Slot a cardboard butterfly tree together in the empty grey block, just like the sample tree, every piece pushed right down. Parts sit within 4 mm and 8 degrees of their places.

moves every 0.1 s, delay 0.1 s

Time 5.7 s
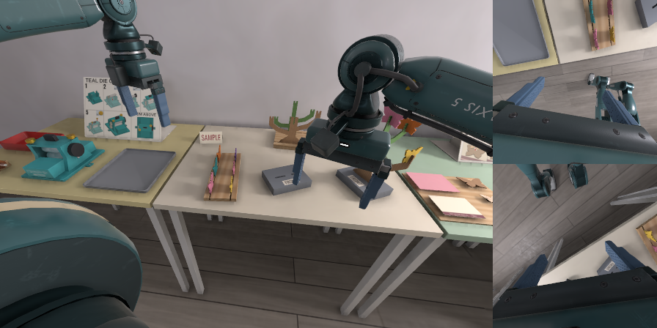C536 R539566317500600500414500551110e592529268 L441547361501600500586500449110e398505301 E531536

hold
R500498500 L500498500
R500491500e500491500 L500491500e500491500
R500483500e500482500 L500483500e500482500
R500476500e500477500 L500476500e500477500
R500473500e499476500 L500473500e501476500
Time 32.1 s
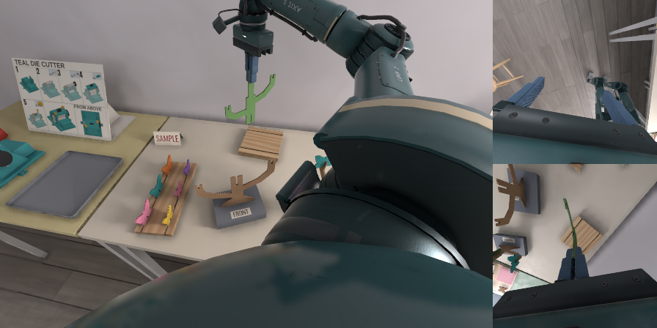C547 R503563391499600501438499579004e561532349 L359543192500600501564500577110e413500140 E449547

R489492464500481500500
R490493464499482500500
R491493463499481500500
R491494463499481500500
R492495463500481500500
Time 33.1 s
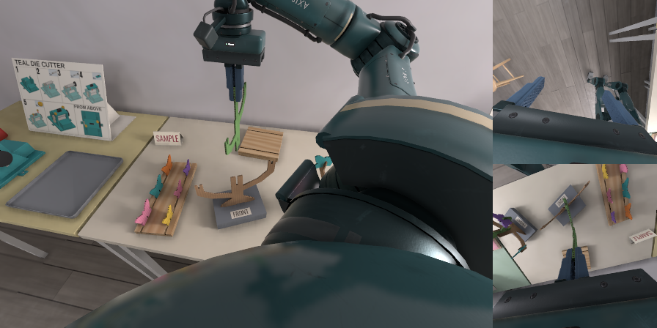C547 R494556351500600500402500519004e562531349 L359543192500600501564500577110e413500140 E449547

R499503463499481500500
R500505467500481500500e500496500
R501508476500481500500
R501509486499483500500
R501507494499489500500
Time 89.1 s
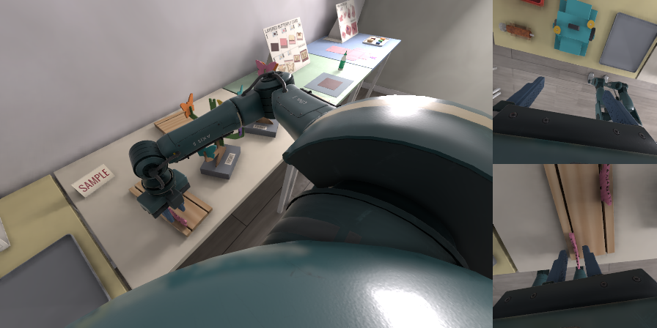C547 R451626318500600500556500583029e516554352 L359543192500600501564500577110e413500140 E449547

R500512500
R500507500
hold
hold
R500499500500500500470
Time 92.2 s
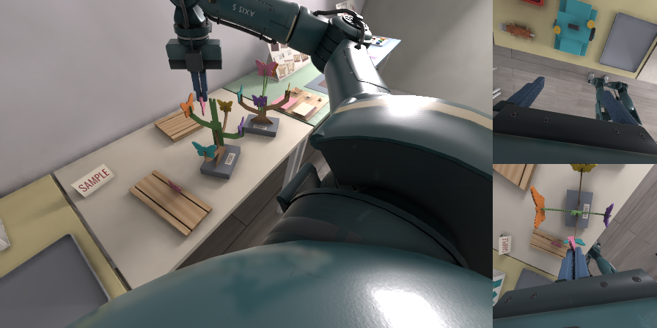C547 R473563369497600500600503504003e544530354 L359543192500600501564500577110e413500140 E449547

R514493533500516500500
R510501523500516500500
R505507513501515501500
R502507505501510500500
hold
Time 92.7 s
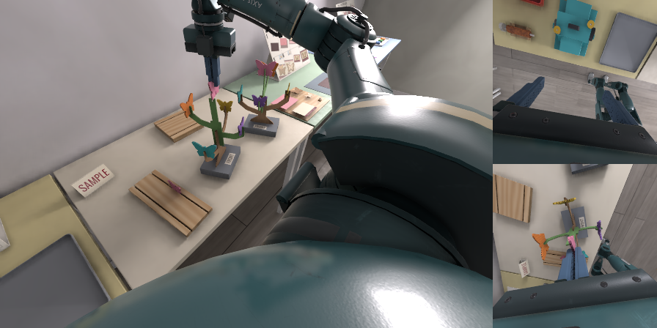C547 R478562382497600501597503477003e546530354 L359543192500600501564500577110e413500140 E449547

R500500500
hold
R499500500
R496500501499500499500
R494501501499500498500
R492501501499499497500
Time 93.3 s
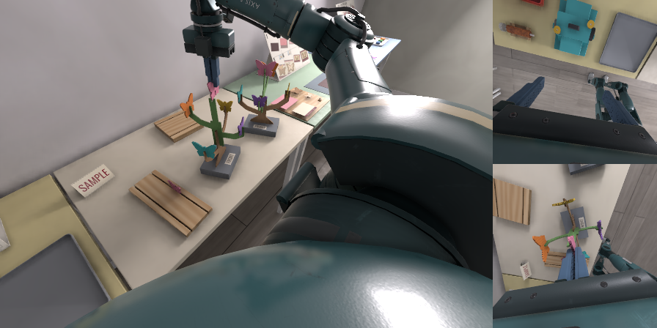C547 R478562382498600501596502474003e545530354 L359543192500600501564500577110e413500140 E449547

R492501501499499497500
R495500501499500498500
hold
R500500500
hold
hold
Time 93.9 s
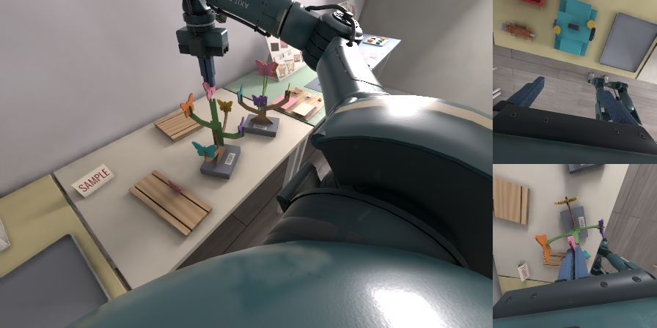C547 R475562383502600500597498474003e540529354 L359543192500600501564500577110e413500140 E449547

R500502500
R500504500
R500505500
R500505500
R500505500
R500505500
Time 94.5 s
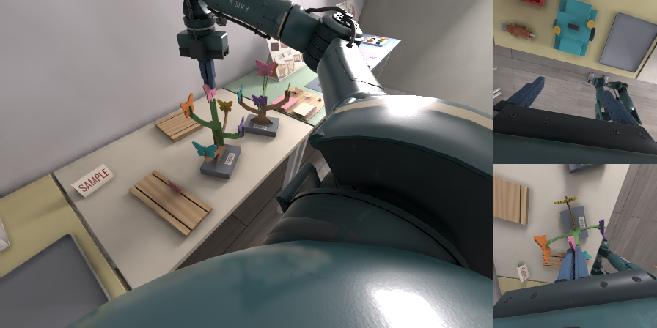C547 R475564383502600500597498474003e540530354 L359543192500600501564500577110e413500140 E449547

R500505500
R500505500
R500505500
R501505500
R501505500
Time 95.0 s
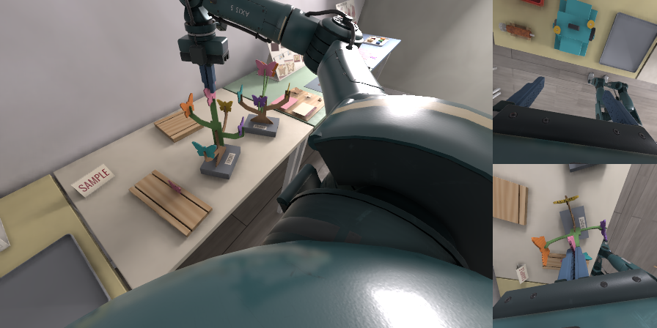C547 R475567383502600500597498474003e541531354 L359543192500600501564500577110e413500140 E449547

R500505500
R500505500
R500505500
R500505500
R500505500
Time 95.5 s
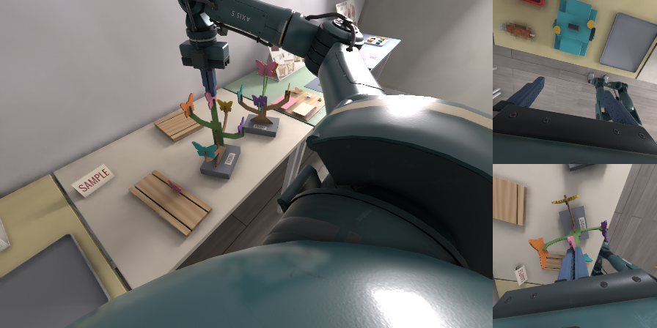C547 R475569383502600500597498474003e541532354 L359543192500600501564500577110e413500140 E449547

R500505500
hold
hold
R500500500
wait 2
R503499499501500502500
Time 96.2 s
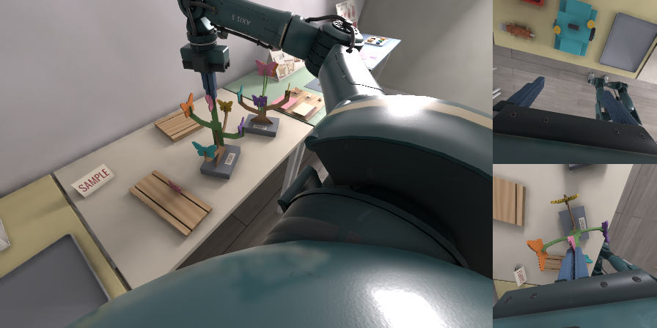C547 R475571383502600500597498474003e542533354 L359543192500600501564500577110e413500140 E449547

R506499498501500503500
R508499498501500504500
R508500498501500504500
R507500499501500503500
R504500499500500502500
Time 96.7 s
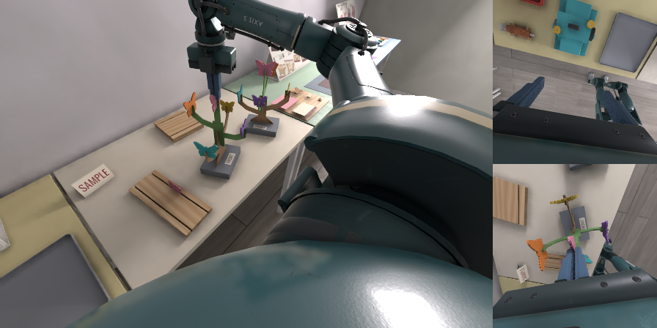C547 R478571382497600502597504474003e548533354 L359543192500600501564500577110e413500140 E449547

R499500500500500500500
R495500501499500498500
R493500502499500496500
R493500502499500496500
R495499501
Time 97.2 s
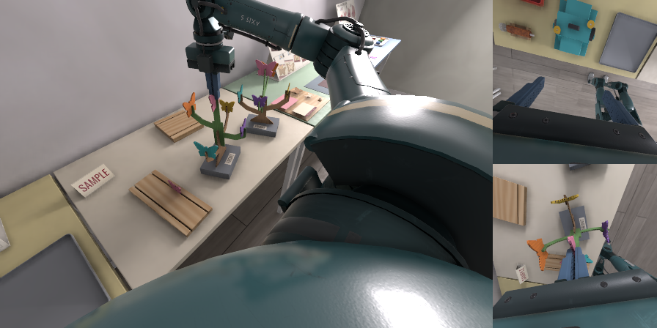C547 R477571382499600501597501474003e546533354 L359543192500600501564500577110e413500140 E449547

R498500501500500499500
R499500500
hold
hold
hold
R500500500500500500526
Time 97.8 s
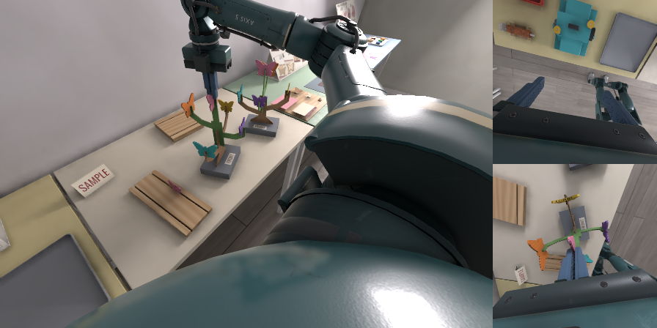C547 R476571382500600500597500474003e543533354 L359543192500600501564500577110e413500140 E449547

hold
hold
hold
hold
hold
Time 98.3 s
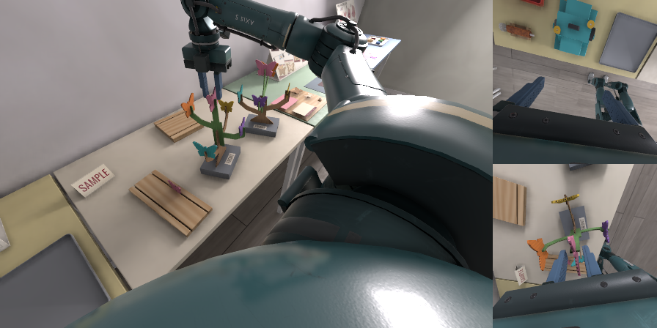C547 R476571382500600500597500474029e543533354 L359543192500600501564500577110e413500140 E449547

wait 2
R500493500
R500486499
R501478494e500489499
R503473486500500500540
R506474472500500500540
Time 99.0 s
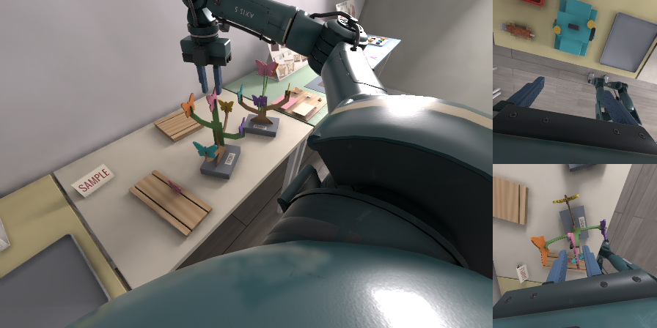C547 R476567382500600500597500474029e543531354 L359543192500600501564500577110e413500140 E449547

R508479460500500500540
R509483456500500499540
R509487456500500499540
R507491461499500500540
R507493468499500500540
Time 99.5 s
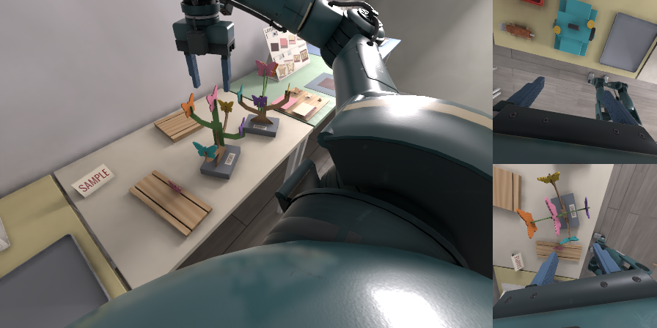C547 R479555364500600501597500474066e548528353 L359543192500600501564500577110e413500140 E449547

R505495477
R503497484
R501499491
hold
hold
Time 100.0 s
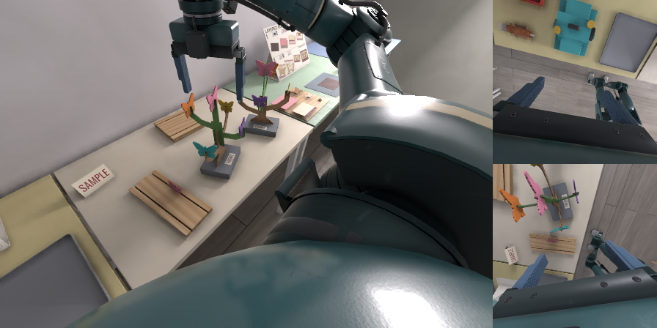C547 R482552351500600501597500474110e551527352 L359543192500600501564500577110e413500140 E449547

hold
hold
hold
hold
hold
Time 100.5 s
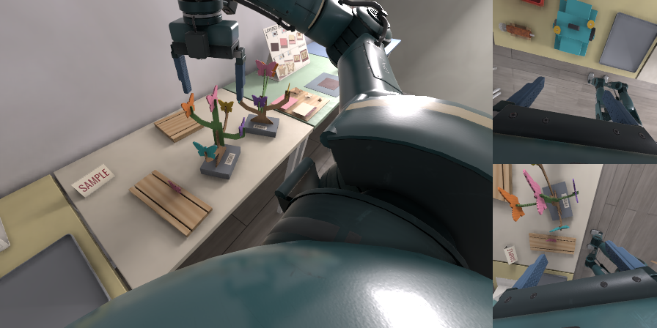C547 R482553351500600501597500474110e550527352 L359543192500600501564500577110e413500140 E449547

hold
hold
hold
hold
hold
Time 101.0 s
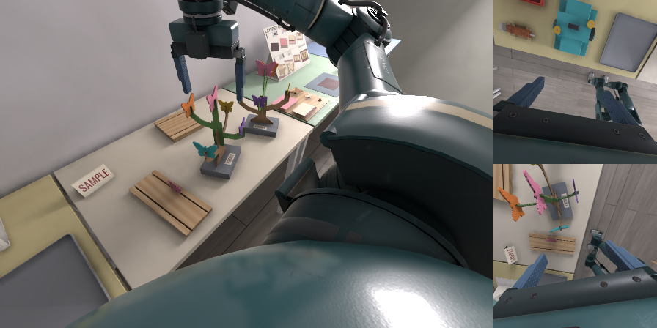C547 R482553351500600500597500474110e550527352 L359543192500600501564500577110e413500140 E449547

done
